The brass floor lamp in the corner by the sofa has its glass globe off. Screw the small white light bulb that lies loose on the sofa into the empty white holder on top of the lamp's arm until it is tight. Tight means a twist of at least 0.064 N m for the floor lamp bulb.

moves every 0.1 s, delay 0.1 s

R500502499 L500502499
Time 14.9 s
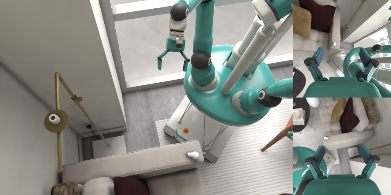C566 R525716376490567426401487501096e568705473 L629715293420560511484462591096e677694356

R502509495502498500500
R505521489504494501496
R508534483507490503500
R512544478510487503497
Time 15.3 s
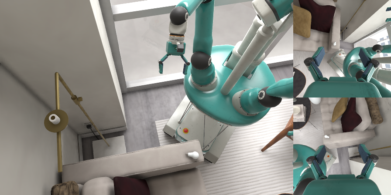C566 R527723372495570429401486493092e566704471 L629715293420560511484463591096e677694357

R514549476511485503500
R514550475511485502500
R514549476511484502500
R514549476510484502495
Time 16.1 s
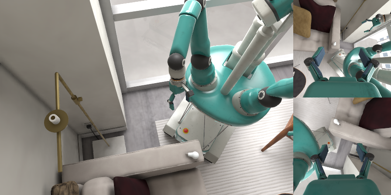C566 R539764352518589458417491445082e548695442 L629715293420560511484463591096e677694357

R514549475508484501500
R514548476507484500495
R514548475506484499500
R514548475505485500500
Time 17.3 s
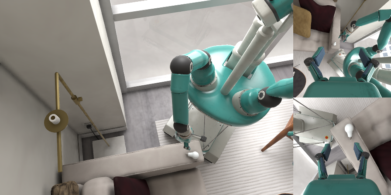C566 R558825321532594490470500405068e535718373 L629715293420560511484463591096e677694357

R513541474495489502500
R510533478495491501500
R506521485496494501500
R502510493498498501497
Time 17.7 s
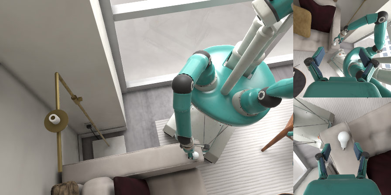C566 R563839312532594489484494402068e537729362 L629715292420560511484462591096e677694357

R500502497499500500497
R499501499
hold
hold
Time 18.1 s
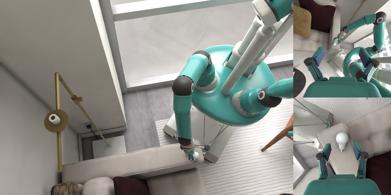C566 R563839312532594488484493402065e537730361 L629715293420560511484462591096e677694357

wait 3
R500502498
hold
hold
R500503499500500500495
R504509498500501501500
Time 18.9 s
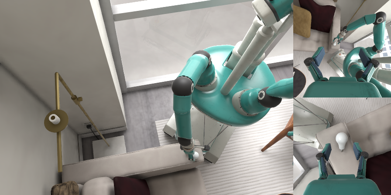C566 R563839312532594488484493402065e537730361 L629715293420560511484462591096e677694357

R508515496501502501492
R510519496501502500500
R508519496
R507518497
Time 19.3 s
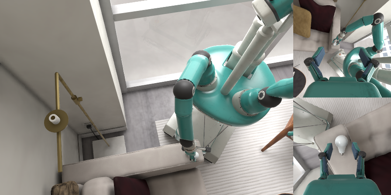C566 R566845311531594488481494402057e539735357 L629715292420560511484462591096e677694357

R506515497
R504512497
R502508498
R500505499
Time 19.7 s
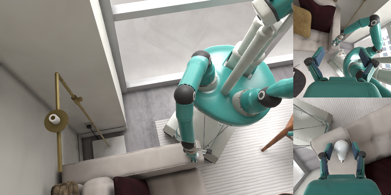C566 R569851310531594488481494402057e540738355 L629715293420560511484462591096e677694357

hold
hold
R500501500500500500460
R500501500500500500460
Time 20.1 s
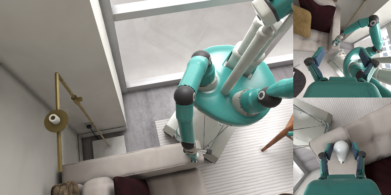C566 R569851310531594488481494402057e539738355 L629715293420560511484462591096e677694357

R500502499500500500460
R500502499500500500460
R500502499500500500460
hold
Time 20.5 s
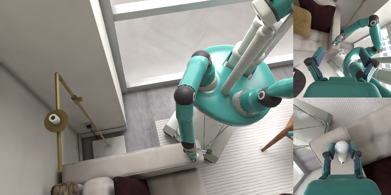C566 R569851310531594488481493402040e539738355 L629715293420560511484462591096e677694357

hold
hold
R500500499 L500500498
R500495499e501488502 L500495498e500494499
R500488499e501481502 L500488499e500485499
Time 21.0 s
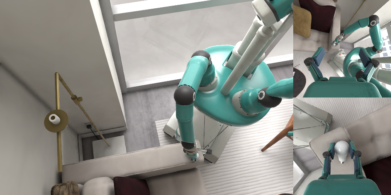C566 R569850310531594488481494402040e540737355 L629714292420560511484462591096e677693357

R500481499e501474502 L500481500e500479500
R500476499e501471503 L500477499e500478499
R500475499e502469504 L500475499e500478498
R500477499e501471504 L499477499e500479498
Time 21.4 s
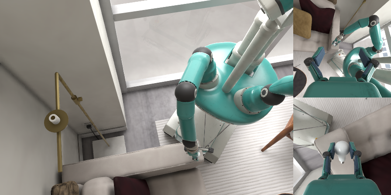C566 R569840310531594488481493402040e540727355 L629704292420560511484463591096e677684356

R500480499e501473503 L499480499e500480499
R499481499e501474503 L500482499e500480499
R499482499e501475502 L500482498e500480499
R500482499e501475502 L500483499e500479499
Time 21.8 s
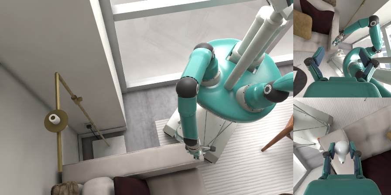C566 R569830310531594488481493402040e540718355 L629694292420560511484462591096e677675356

R500481499e501474502 L500482499e500479499
R500481499e501474502 L500481499e500479499
R500482499e501475502 L500482499e500479499
R500486499e500478501 L499486499e500479500
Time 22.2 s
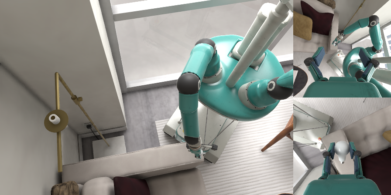C566 R569822310531594488481493402040e540709355 L629686293420560511484462591096e677666356

R499492499e500484500 L499492498e500484500
L500498498
hold
hold
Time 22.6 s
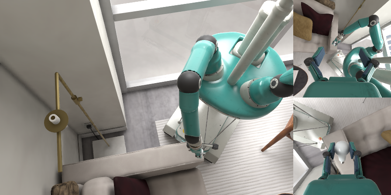C566 R568820310531594488481493402040e539707355 L629683293420560511484462591096e677662357

hold
hold
R496491501499501501500
R491479502498503501500
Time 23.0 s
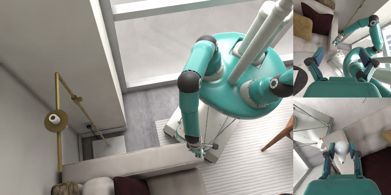C566 R568818310530594487481493402040e539705355 L629683292420560511484462591096e677662357

R484465503497505500500
R479457504496507500500
R475454505495509500500
R473455505494511500500
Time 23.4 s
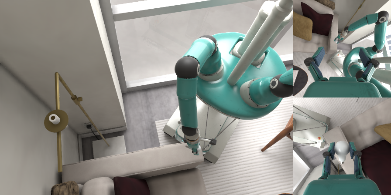C566 R560800312528593478471486405040e535691367 L629683293420559511484462591096e677662357

R472455505494512499500
R472455506494512499500
R471456506493512500500
R470457506492513500500
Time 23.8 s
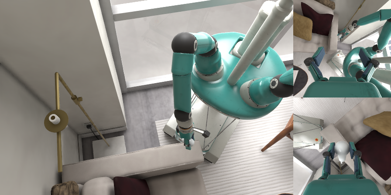C566 R549783314525591465456479413040e533681381 L629683293420559511484462591096e677662357

R470457506492514500500
R469457505492514500500
R468458505491514499500
R468458505490515499500
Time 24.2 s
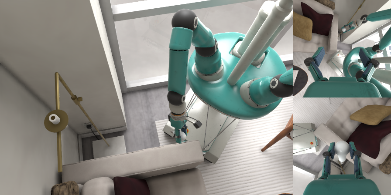C566 R536763317516585450440468427040e533671399 L629683293420559511484462591096e677662357

R467458506490515499500
R467458506490515499500
R467459505490515499500
R466459505490515499500
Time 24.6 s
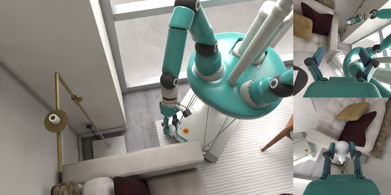C566 R520742321503575434423459450040e536665418 L629683293420559511484462591096e677662357

R465459505489515499500
R465459505489515499500
R465459505489514499500
R465459505488514499500
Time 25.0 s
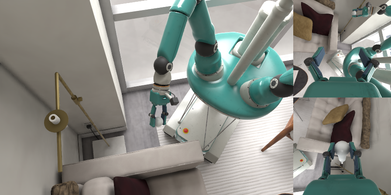C566 R506724323489563423414455475040e540664428 L629683293420559511484462591096e677662357

R464459504488514498500
R464460504488514498500
R464460504488513498500
R464461504488512498500
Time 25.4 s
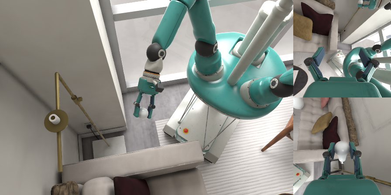C566 R490705325475550417410456501040e542663433 L629683293420559511484462591096e677662357

R463461503488512498500
R462461502487512498500
R462461501487511498500
R461462500487511498500
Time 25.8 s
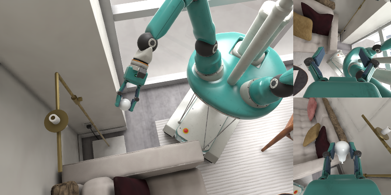C566 R475688327462535414411462524040e541664432 L629683293420559511484462591096e677662357

R461463498487510497500
R460464497486510497500
R458466495486510498500
R457467492485509498500
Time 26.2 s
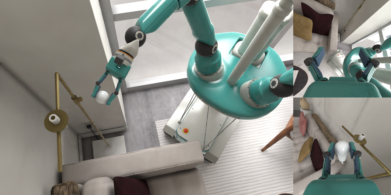C566 R457671326451521415414472543040e536666426 L629683293420559511484463591096e677662357

R456470489485508498500
R455475485485507498500
R455483480485507498500
R457490477486506499500
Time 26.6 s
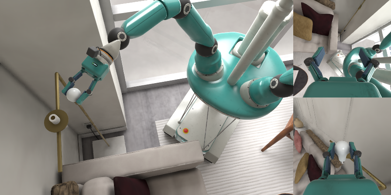C566 R438659320443505418418487556040e525672413 L629683293420559511484463591096e677662357

R462497477487505499500
R468502479489504499500
R479504484492503500500
R489505489495502500500
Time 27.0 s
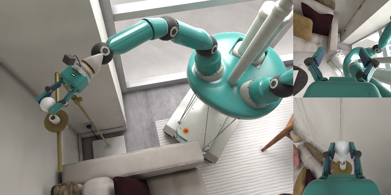C566 R425658312438494422422497562040e515685399 L628683292420559511484462591096e677662357

R496504495497501500500
hold
hold
hold
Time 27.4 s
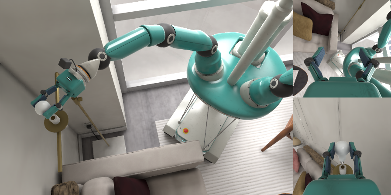C566 R423658310437492422422499563040e514687397 L629683293420560511484462591096e677662357

hold
hold
R502504500
R503505500
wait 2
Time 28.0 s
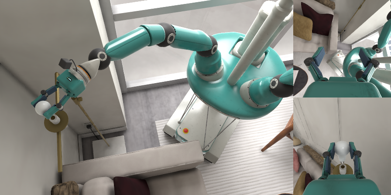C566 R424658310437492422422499563040e514686397 L629683293420560511484462591096e677662357

hold
R500508499500495500500
R499511498500490500500
R499512499500491501500
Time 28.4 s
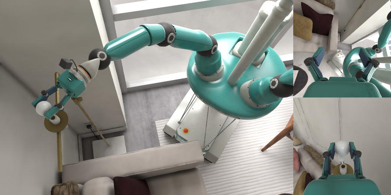C566 R424660310441492420419499559040e512689397 L629683293420559511484462591096e677662357

R500512499500495501500
R502511499
R503509499501499500500
R501506500
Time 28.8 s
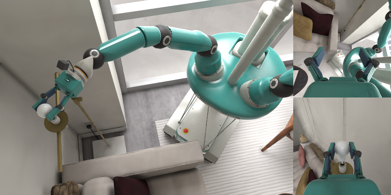C566 R423663310447491416416498554040e511689398 L629683293420559511484462591096e677662357

hold
hold
hold
hold
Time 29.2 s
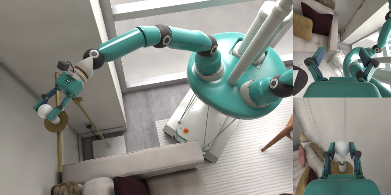C566 R423664310447492416415498553040e511690398 L629683293420560511484462591096e677662357

R502503500
hold
R501504499
R501505498
R501506498
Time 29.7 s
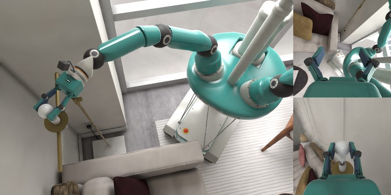C566 R423664310447492416415498553040e511690398 L629683293420560511484462591096e677662357

R501507499
R501508499500500500500
hold
R501504500
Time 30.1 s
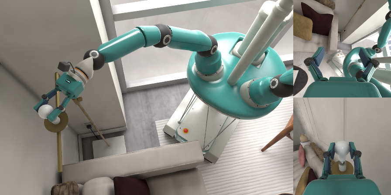C566 R423665310447492416415498553040e511689398 L629683293420560511484462591096e677662357

hold
hold
hold
R501505499
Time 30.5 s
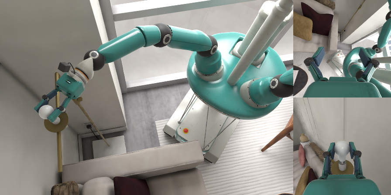C566 R423665310447492416415498553040e511689398 L629683293420560511484462591096e677662357

R502507499
R502508500
R501508500
R501507500
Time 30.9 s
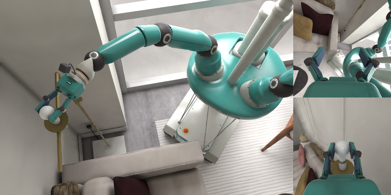C566 R423667310447492416416498553040e511689399 L629683293420560511484462591096e677662357

hold
R501505500500504499500
R501505500501509499500
R501506500502513498500
